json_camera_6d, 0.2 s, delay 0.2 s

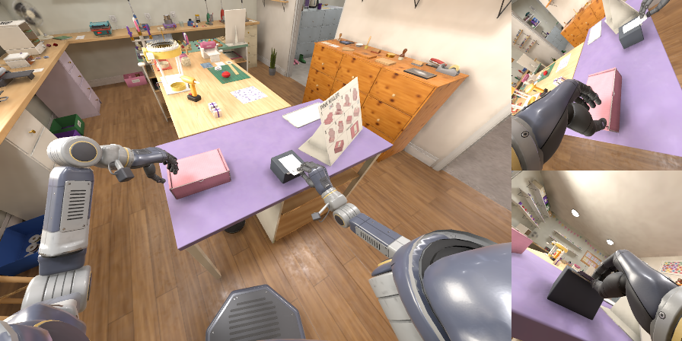R 189 3 720, -43 -28 86, -23 -88 -41, 0, tips 16 45 123, 20 55 124, 3 55 125, -13 54 122, -27 52 109. L -297 16 577, 5 60 80, -58 67 -47, 30, tips 15 -24 124, 21 -69 125, 4 -70 125, -12 -70 122, -28 -71 109. Base. Head -10 49. Camera 1428, 0 -65 -76
{"right": {"position": [0.189, 0.003, 0.720], "rotation": [-0.872, 0.376, -0.312, -0.233, -0.882, -0.410], "gripper": 0.000, "thumb": [0.016, 0.045, 0.123], "index": [0.020, 0.055, 0.124], "middle": [0.003, 0.055, 0.125], "ring": [-0.013, 0.054, 0.122], "little": [-0.027, 0.052, 0.109]}, "left": {"position": [-0.297, 0.016, 0.577], "rotation": [0.814, 0.441, -0.378, -0.579, 0.667, -0.468], "gripper": 0.030, "thumb": [0.015, -0.024, 0.124], "index": [0.021, -0.069, 0.125], "middle": [0.004, -0.070, 0.125], "ring": [-0.012, -0.070, 0.122], "little": [-0.028, -0.071, 0.109]}, "base": [0.000, 0.000, 0.000], "head": [-0.166, 0.856]}

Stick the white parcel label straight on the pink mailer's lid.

{"right": {"position": [0.198, -0.010, 0.682], "rotation": [-0.874, 0.368, -0.316, -0.228, -0.887, -0.402], "gripper": 0.000, "thumb": [0.019, 0.078, 0.103], "index": [0.020, 0.033, 0.113], "middle": [0.005, 0.042, 0.118], "ring": [-0.012, 0.047, 0.119], "little": [-0.027, 0.052, 0.109]}, "left": {"position": [-0.296, 0.016, 0.575], "rotation": [0.814, 0.441, -0.377, -0.579, 0.667, -0.468], "gripper": 0.030, "thumb": [0.015, -0.024, 0.124], "index": [0.021, -0.069, 0.125], "middle": [0.004, -0.070, 0.125], "ring": [-0.012, -0.070, 0.122], "little": [-0.027, -0.071, 0.109]}, "base": [0.000, 0.000, -0.001], "head": [-0.164, 0.856]}
